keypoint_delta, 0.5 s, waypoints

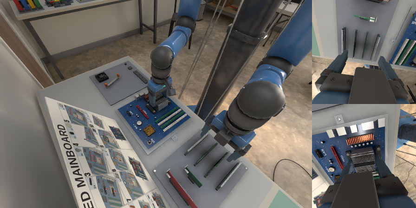R 27 501 423, 0 100 0, 78 0 62, 66. L 211 430 179, 0 100 0, -62 0 78, 94. Base. Camera 556, 2 78 62, 100 -3 0

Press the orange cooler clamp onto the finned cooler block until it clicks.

R490472505500500500499500501 L500500500 B500500500
